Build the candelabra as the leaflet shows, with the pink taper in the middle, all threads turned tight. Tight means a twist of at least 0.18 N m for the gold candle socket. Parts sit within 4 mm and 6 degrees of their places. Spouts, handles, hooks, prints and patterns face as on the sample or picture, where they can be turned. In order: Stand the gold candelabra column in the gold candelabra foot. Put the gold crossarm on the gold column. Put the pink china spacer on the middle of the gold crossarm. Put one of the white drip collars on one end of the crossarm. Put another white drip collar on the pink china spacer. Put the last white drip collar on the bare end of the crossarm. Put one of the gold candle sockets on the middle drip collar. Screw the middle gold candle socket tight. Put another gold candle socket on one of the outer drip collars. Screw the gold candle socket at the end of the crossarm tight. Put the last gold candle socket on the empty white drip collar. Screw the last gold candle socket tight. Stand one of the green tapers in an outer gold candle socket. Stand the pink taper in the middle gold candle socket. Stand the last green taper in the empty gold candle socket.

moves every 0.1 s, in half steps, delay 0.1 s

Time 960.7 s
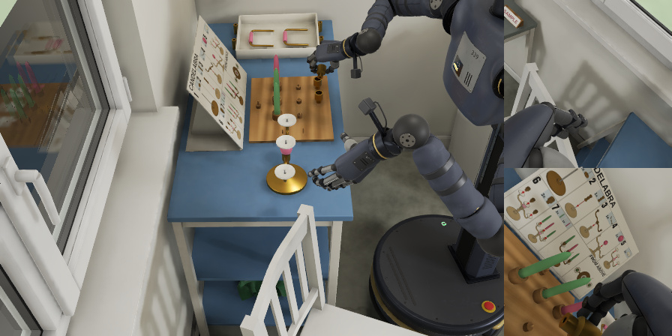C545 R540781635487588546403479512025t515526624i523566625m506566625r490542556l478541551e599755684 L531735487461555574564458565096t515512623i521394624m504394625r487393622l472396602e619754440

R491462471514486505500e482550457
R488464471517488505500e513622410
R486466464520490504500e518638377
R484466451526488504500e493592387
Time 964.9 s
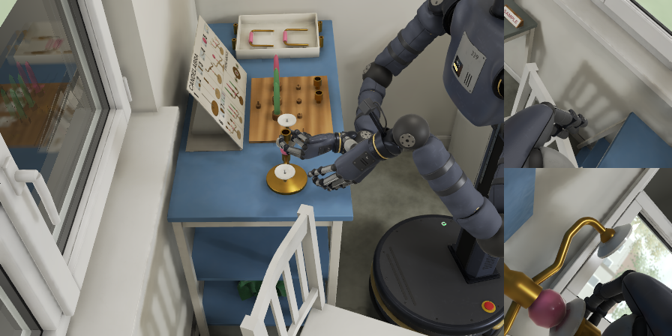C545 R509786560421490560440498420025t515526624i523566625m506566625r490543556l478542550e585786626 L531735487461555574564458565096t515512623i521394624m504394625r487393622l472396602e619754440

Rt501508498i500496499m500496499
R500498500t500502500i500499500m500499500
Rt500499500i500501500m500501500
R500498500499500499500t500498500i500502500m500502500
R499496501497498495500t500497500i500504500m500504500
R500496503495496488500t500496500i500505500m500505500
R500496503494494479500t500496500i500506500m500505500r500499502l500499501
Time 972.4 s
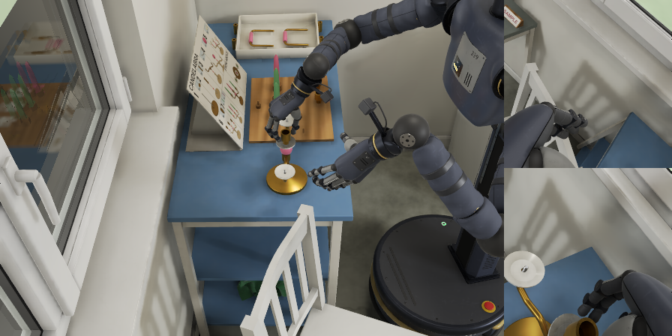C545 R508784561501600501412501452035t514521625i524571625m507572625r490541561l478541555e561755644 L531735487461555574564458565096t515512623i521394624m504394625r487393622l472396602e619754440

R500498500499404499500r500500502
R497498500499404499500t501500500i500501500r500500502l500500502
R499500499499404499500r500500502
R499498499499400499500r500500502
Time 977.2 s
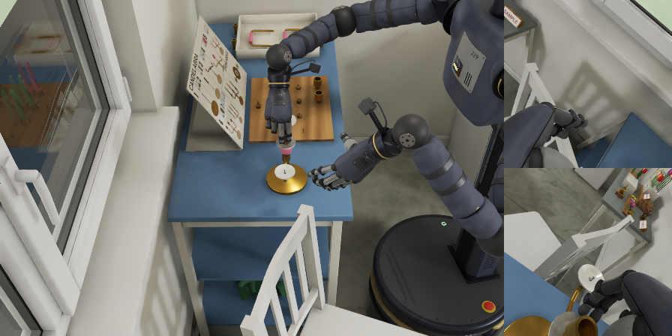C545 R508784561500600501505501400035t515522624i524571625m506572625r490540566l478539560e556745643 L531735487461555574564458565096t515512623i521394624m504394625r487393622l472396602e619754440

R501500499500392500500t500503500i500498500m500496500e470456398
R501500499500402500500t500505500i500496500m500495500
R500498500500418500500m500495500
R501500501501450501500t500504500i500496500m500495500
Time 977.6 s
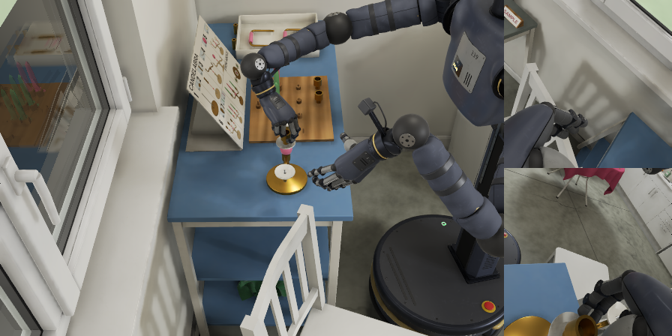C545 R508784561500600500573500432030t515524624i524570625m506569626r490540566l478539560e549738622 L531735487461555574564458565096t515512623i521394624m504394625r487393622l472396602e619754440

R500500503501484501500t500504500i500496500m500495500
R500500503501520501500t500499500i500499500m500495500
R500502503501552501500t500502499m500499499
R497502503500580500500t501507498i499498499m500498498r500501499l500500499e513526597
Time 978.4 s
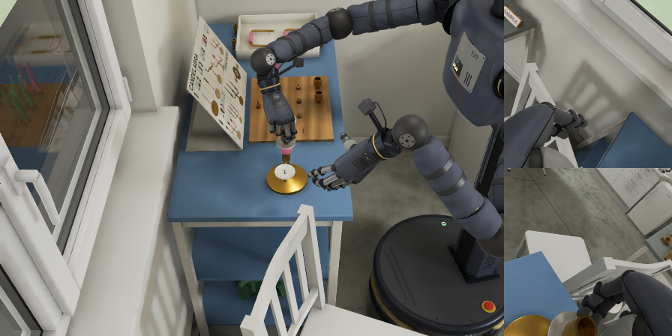C545 R508784561500600502530502405023t514528624i524567625m506565625r491540563l479539557e553742637 L531735487461555574564458565096t515512623i521394624m504394625r487393622l472396602e619754440

R503500500497596500500
R501500499499592501500r500500497l500500498
R501498499499592501500
R503498497499592501500r499500497l500500498
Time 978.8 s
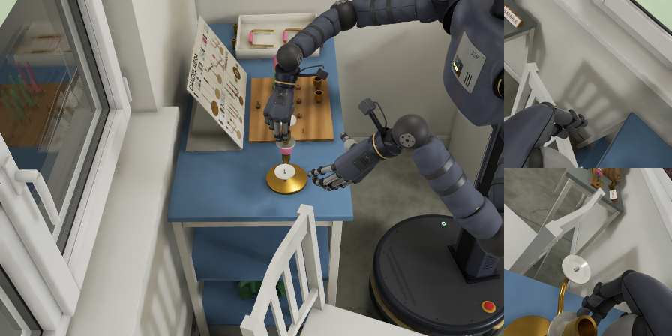C545 R508784561501600501459501409023t514528624i524567625m506564625r491540560l479540554e558743650 L531735487461555574564458565096t515512623i521394624m504394625r487393622l472396602e619754440

R501500496499596501500
R501498496500602500500
R501498496500606500500t503511497r500501499l500501499
R498498496501608501500t503509498i499496499m500496499
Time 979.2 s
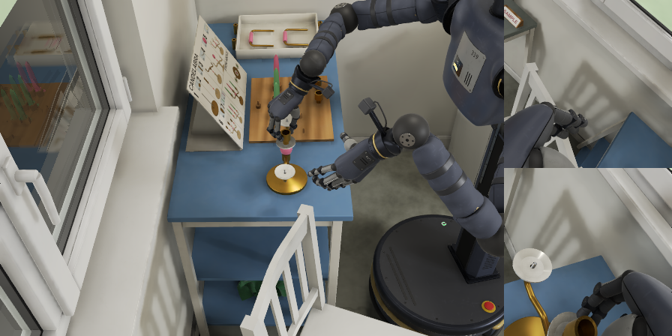C545 R508784562501600500413501450023t514527624i524566625m506564625r490540558l479540552e558746647 L531735487461555574564458565096t515512623i521394624m504394625r487393622l472396602e619754440

R498498496501600501500t501504500i500499500m500499500
R498498496501584501500t501500500i500501500m500501500r500499501l500499501
R500498497501550501500t501499500i500503500m500502500
Rt501498499i500504500m500503499
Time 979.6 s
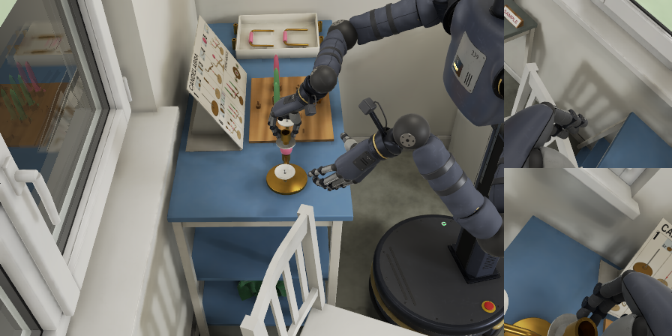C545 R508784561501600499403501523024t513525625i524566625m506564626r490541557l478541552e555751631 L532735487461555574564458565096t515512623i521394624m504394625r487393622l472396602e619754440

R500500500501480499500t501497499i500505500m500504499
R500500500501448499500t501497500m500506500r500500503l501500502
R500500503500420500500t501498500l501499504e509484572
R500500503500402500500i500501500r500500503l500500503
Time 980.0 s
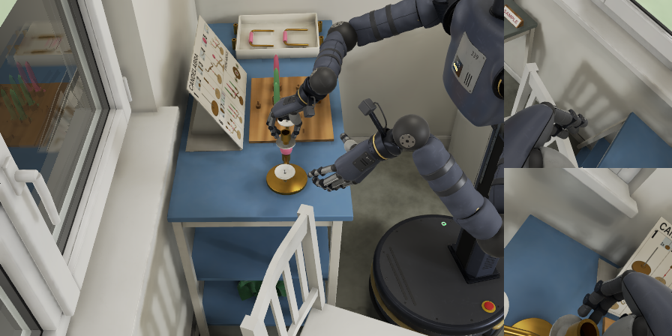C545 R508784561501600500402501519033t514522624i524571625m506570625r490539559l478540553e555750633 L531735486461554574564458565096t515512623i521394624m504394625r487393622l472396602e619754440

R501500501500392500500t501500500r500501504l500500502
R501500501500390500500r500501504l500500502
R500498500497398500500l501499502e507468546
R499498499497408500500r500500502l500500502
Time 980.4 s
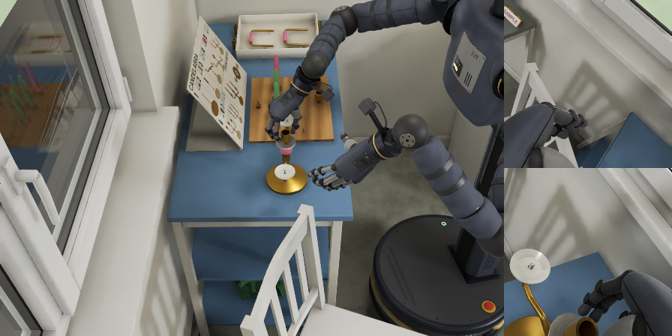C545 R509784561501600502416501445036t515521624i524572625m506572625r490540564l478539557e558746648 L531735487461555574564458565096t515512623i521394624m504394625r487393622l472396602e619754440

R497498500497412500500l500500502
R499500501499412499500
R499498499500412500500
R500500500500406500500
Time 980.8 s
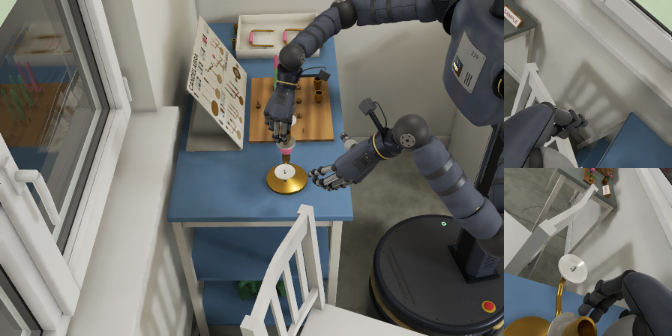C545 R508784561500600501461501408036t515521624i524572625m506572625r490540566l478539559e557742650 L531735487461555574564458565096t515512623i521394624m504394625r487393622l472396602e619754440

R500500500500398500500
R501500499500394500500
R503500497500392500500t500502500i500498500m500497500
R501500499500400500500t500505500i500496500m500495500
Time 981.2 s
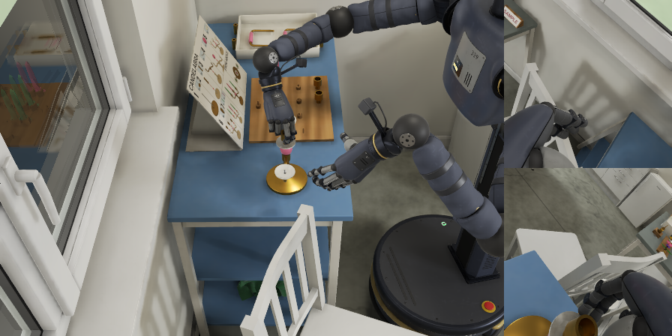C545 R508784561500600501541501409036t515521624i524572625m506572625r490540566l478539560e552741635 L531735487461555574564458565096t515512623i521394624m504394625r487393622l472396602e619754440

R501500499500414500500i500496500m500495500
R500500500501446501500t500504500i500496500m500495500
Rt500503500i500496500m500495500
R499500504501518501500t500499500i500496500m500495500e499500526
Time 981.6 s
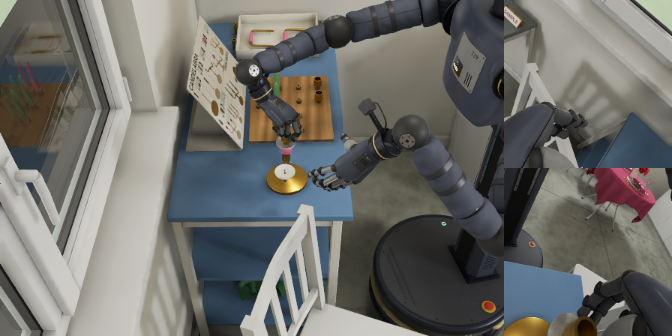C545 R508784561500600500586500448027t515525624i524568625m506567625r490540566l478539560e549735614 L531735486461555574564458565096t515512623i521394624m504394625r487393622l472396602e619754440

R499500504500550500500t501500500i500499500m500499500
R499502504500578500500t501505499i499498499m500498499l500500499
R497502503500598500500t501510498i499496499m500496498r500500497l501501498
R499500501500606500500t501512497i499494498m500494497l501500497e531524613
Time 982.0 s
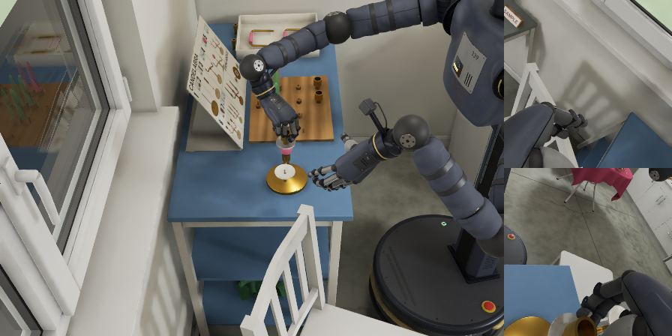C545 R508784561500600500565500424025t515525624i524567625m506565626r490540566l478539559e550738626 L532735487461554574564458565096t515512623i521394624m504394625r487393622l472396602e619754440

R499498501499608501500t501510498r500500497l501501497
R500498500499602501500t501510498m500493498r500500497
R500498500499594501500r500500497l500500498
R500498500497588500500r500500497l500500498e519510538
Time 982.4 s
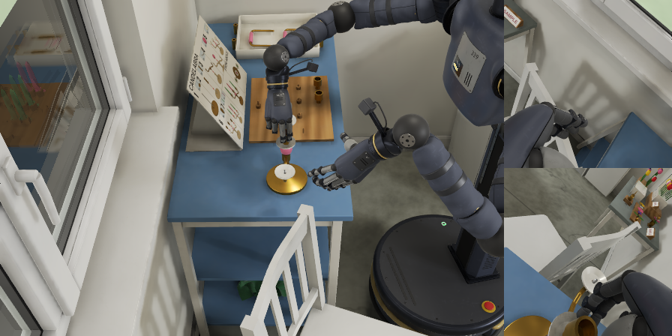C545 R508784561500600501494501400023t515527624i524566625m506564625r490540562l479540556e556741646 L531735487461554574564458565096t515512623i521394624m504394625r487393622l472396602e619754440

R500498500497590500500r500500497l500500498e520528520
R500498500499592501500
R501498499500596500500t501511497r500501498l500501498
R501498499500602500500
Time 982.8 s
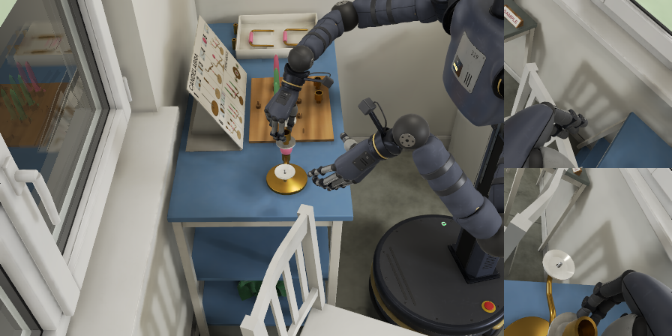C545 R508784561500600500433500426023t515526624i524566625m507564626r491540559l479540554e559745651 L531735487461555574564458565096t515512623i521394624m504394625r487393622l472396602e619754440

R500498497500606500500
R500498497500608500500t502510498m499495498r499501499l500501499
R500498497500602500500t501505499i500498500m500498499
R500498497501588501500t501500500i500501500m500501500r500500501l500500501
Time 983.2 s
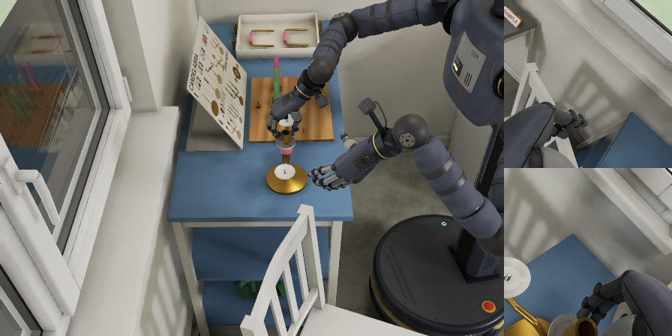C545 R508784561501600499400501494023t514526624i524565625m506564626r490541557l478541552e557750640 L531735487461555574564458565096t515512623i521394624m504394625r487393622l472396602e619754440

R500498497503558500500t501499500i500503500m501502500r501499501l500499501
R501498499501524499500t502498500i500504500m500503500
R501500501501506499500t501497500i500505500m500503500
Rt501497500i500503500m500503500
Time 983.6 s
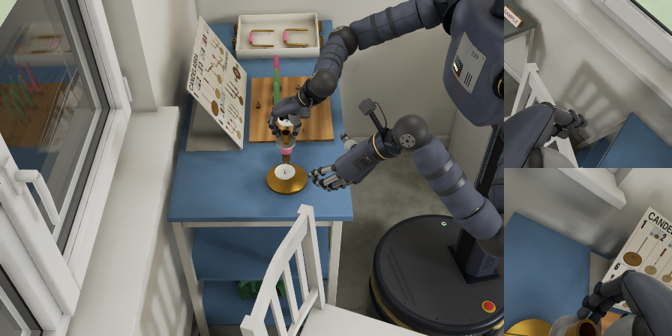C545 R508784561500600500407500537028t514524624i524567625m507567626r491540558l478541553e555752628 L531735486461554574564458565096t515512623i521394624m504394625r487393622l472396602e619754440

Rt500499500m500505500r500500502l500500501
Rt501500500i500501500r500499503
R499500499500480500500r499501504l501498503
R500500500500454500500i500501500m500501499r499500504l501498503e503490545
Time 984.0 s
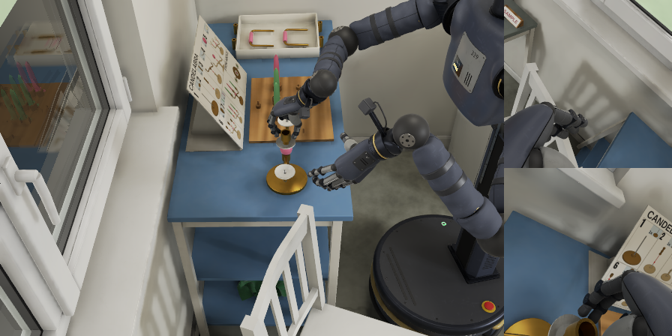C545 R508784561500600500407500538034t514522624i524570625m507572626r491540560l478541553e555752627 L531735487461555574564458565096t515512623i521394624m504394625r487393622l472396602e619754440

R500500503500426500500l501498503
R500500503500404500500r500500502l500500502
R501500501500392500500r500500502l500500502e515476583
R501500501499390499500r500500502
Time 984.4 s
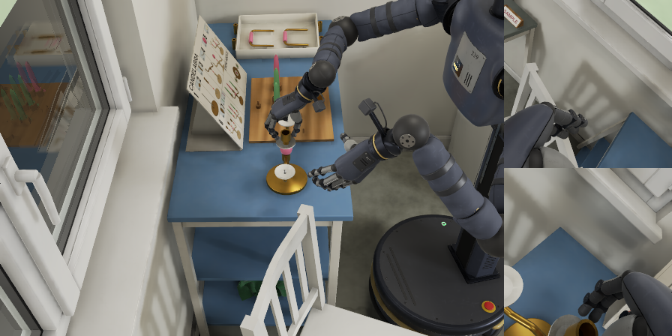C545 R508784561500600501401500487035t515522624i524571625m507572625r490540564l479538557e557750640 L531735487461554574564458565096t515512623i521394624m504394625r487393622l472396602e619754440

R500498500499396499500r500500502l500500502e509468550
R497498500497406500500
R497498500497412500500
R500500500500414500500
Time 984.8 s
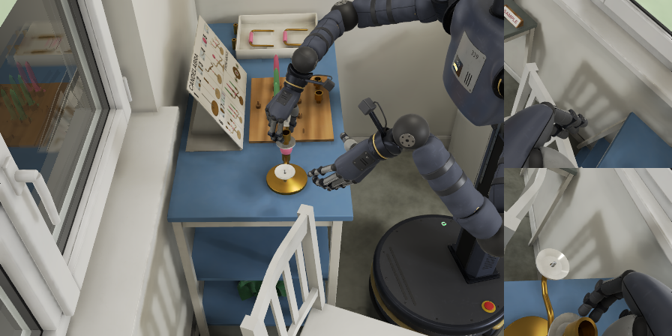C545 R508784561500600501438501422035t515522624i524571625m507572625r490540566l478539559e559744651 L531735487461554574564458565096t515512623i521394624m504394625r487393622l472396602e619754440

R500498500500412500500
R499498499500406500500
R499500499499400499500
R501502499499396499500
